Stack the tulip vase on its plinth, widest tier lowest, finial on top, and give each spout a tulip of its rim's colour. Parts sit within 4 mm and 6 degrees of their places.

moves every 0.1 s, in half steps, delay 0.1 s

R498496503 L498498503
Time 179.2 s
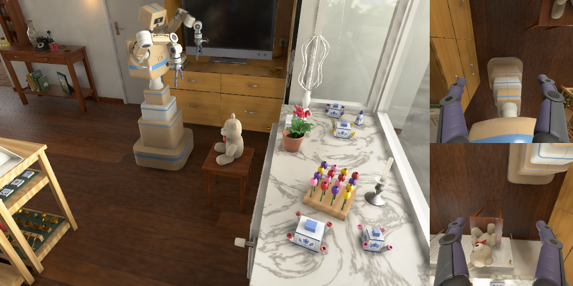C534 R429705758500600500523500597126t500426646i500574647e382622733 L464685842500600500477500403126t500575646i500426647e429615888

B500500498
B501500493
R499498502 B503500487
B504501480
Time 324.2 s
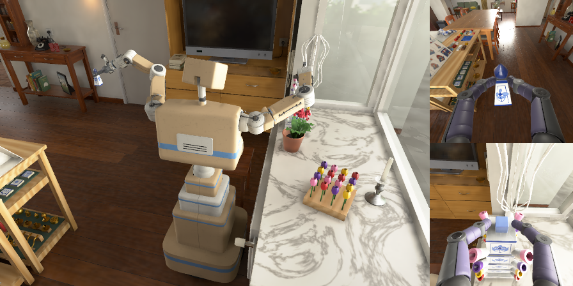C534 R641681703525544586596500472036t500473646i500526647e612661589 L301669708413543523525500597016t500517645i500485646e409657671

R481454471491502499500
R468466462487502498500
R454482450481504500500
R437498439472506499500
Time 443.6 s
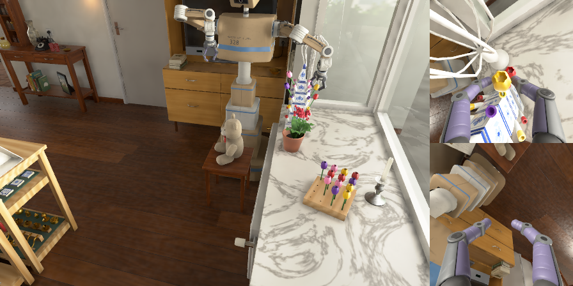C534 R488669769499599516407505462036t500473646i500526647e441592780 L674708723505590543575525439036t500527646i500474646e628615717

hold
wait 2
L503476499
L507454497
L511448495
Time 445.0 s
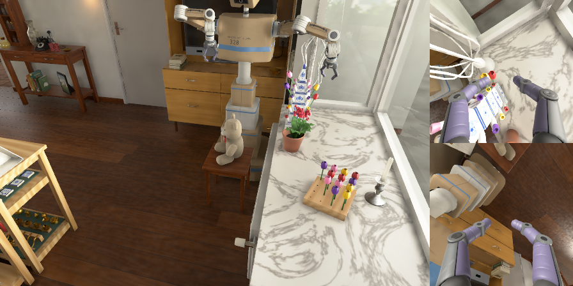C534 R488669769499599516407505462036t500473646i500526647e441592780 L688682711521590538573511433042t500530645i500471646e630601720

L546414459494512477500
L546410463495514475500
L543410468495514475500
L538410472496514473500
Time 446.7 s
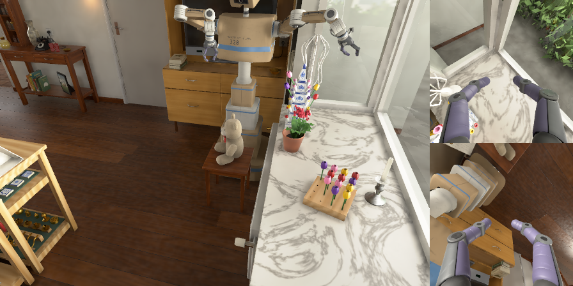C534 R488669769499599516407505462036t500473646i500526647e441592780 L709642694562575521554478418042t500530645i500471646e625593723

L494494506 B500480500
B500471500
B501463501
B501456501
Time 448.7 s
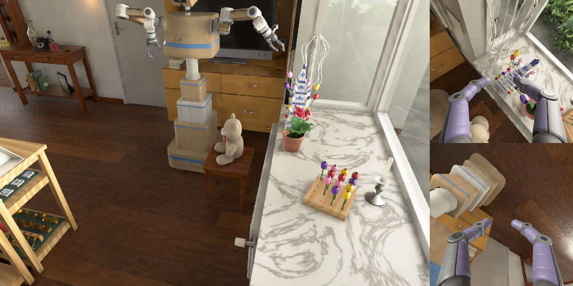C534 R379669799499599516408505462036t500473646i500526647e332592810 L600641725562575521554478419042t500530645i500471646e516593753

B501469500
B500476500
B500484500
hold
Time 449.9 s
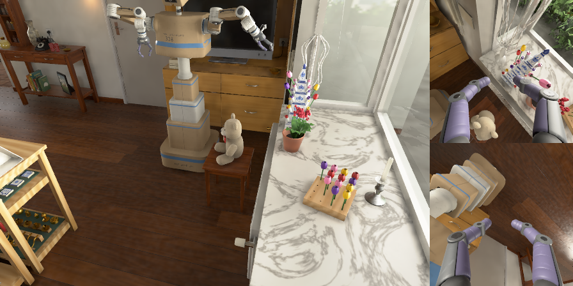C534 R364669802499599516408505462036t500473646i500526647e317592814 L585641729562575521554478419042t500530645i500471646e501593757

B506500500
B507500500
B510500500
B512500500
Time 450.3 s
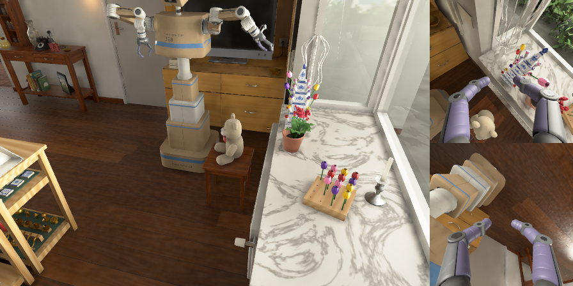C534 R364669800499599516408505462036t500473646i500526647e316592811 L585642727562575521554478419042t500530645i500471646e500593755

B514500500
B516500500
B518500500
B519500500
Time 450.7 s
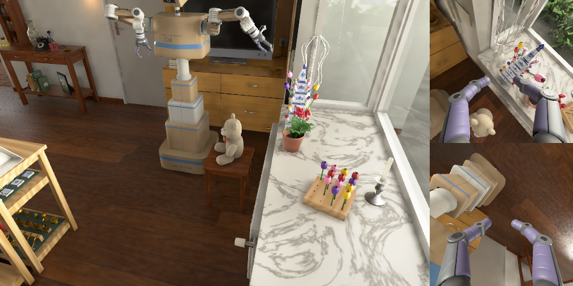C534 R362669795499599516408505462036t500473646i500526647e315592806 L583642722562575521554478419042t500530645i500471646e499593750

B521500500
B524500500
B525500499
B527500499
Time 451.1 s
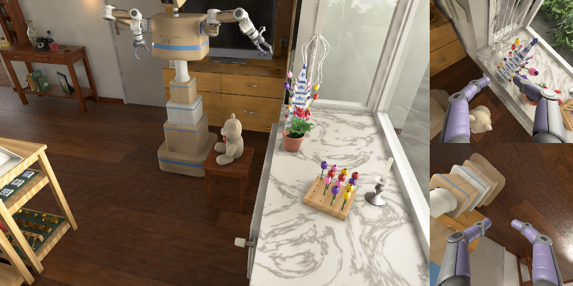C534 R360668786499599516408505462036t500473646i500526647e312592797 L581642713562575521554478419042t500530645i500471646e496593741

B529500500
B530500500
B532500500
B534500500
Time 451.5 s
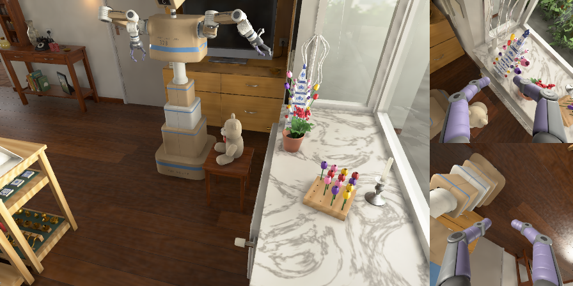C534 R357669774499599516408505462036t500473646i500526647e309592786 L577642701562575521554478419042t500530645i500471646e493593729

B535500500
B537500500
B538501500
B540501500
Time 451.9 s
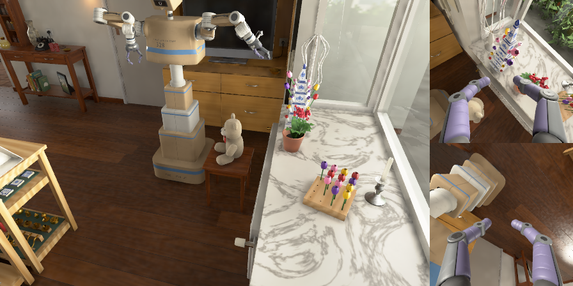C534 R353669760499599516408505462036t500473646i500526647e305592771 L573642687562575521554478419042t500530645i500471646e489593715

B540500499
B542500499
B542500500
B544500500
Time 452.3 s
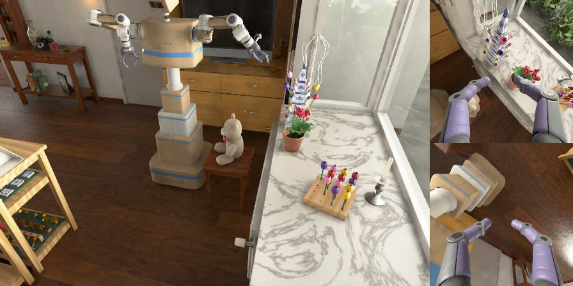C534 R348669744499599516408505462036t500473646i500526647e301592755 L569642670562575521554478419042t500530645i500471646e484593698

B545500500
B545500500
B547500500
B548500499
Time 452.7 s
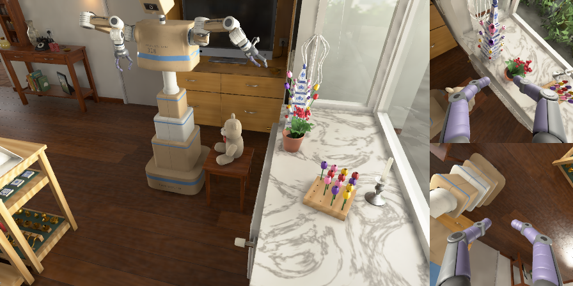C534 R343669726499599516408505462036t500473646i500526647e296592737 L563642652562575521554478419042t500530645i500471646e479593680

B548500499
B548500500
B549500500
B549500500
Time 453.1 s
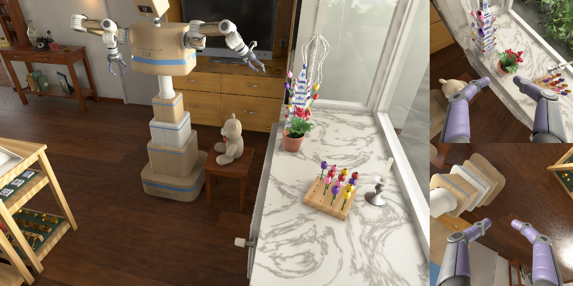C534 R337669706499599516408505462036t500473646i500526647e290592717 L558642632562575521554478419042t500530645i500471646e474593661

B549500500
B549501500
B549501499
B551500499
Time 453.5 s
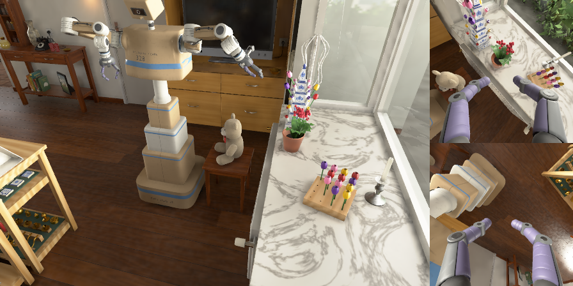C534 R332669686499599516408505462036t500473646i500526647e284592697 L552642612562575521554478419042t500530645i500471646e468593641

B551500500
B550500500
B550500500
B549500500
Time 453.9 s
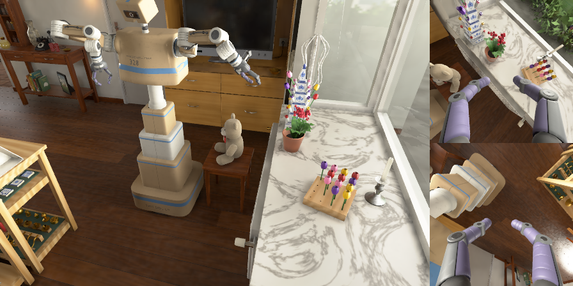C534 R326669666499599516408505462036t500473646i500526647e278592677 L546642591562575521554478419042t500530645i500471646e462593620

B550500500
B549500499
B548500499
B548500500
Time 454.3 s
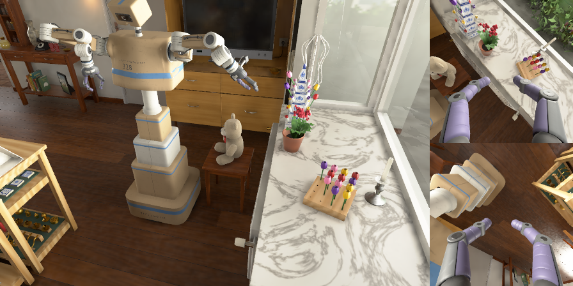C534 R320669646499599516408505462036t500473646i500526647e273592657 L540642571562575521554478419042t500530645i500471646e456593600

B546500500
B545500500
B544501500
B543501500
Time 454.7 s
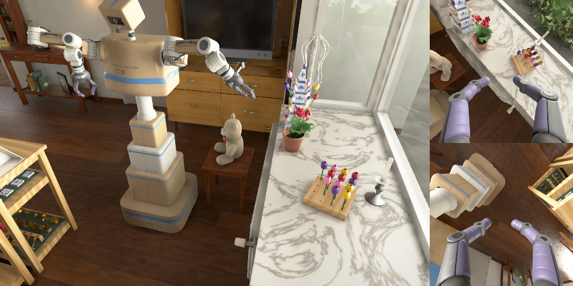C534 R315669627499599516408505462036t500473646i500526647e267592638 L535642552562575521554478419042t500530645i500471646e451593581

B542500499
B542500499
B542500500
B540500500
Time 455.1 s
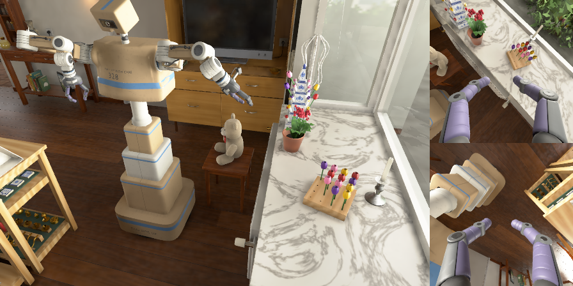C534 R310668610499599516407505462036t500473646i500526647e262592621 L530642534562575521554478419042t500530645i500471646e446593563

B538500500
B537500500
B534500500
B534500500
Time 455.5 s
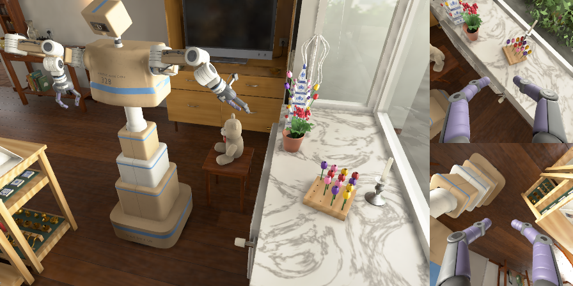C534 R305669594499599516407505462036t500473646i500526647e258592605 L525642519562575521554478418042t500530645i500471646e441593548

B532500500
B531500500
B529500499
B527500499
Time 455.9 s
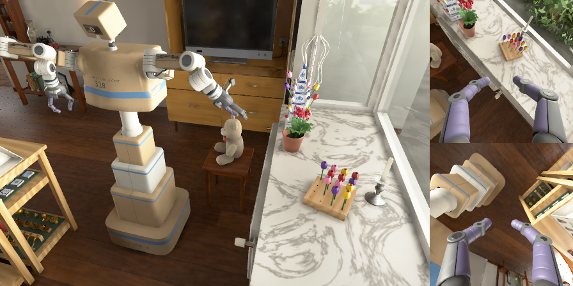C534 R301669581499599516407505462036t500473646i500526647e254592592 L521642506562575521554478419042t500530645i500471646e437593535

B524500500
B523500500
B521500500
B520500500
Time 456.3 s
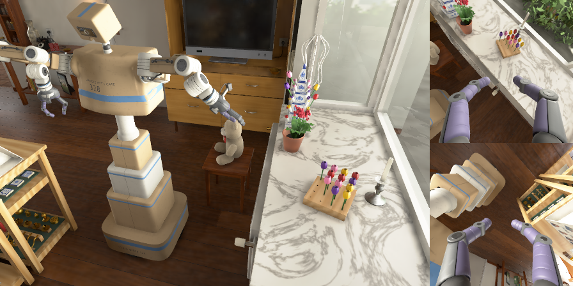C534 R298669570499599516407505463036t500473646i500526647e251592582 L518642495562575521554478418042t500530645i500471646e434593524

B518500500
B516500500
B513500500
B511500500
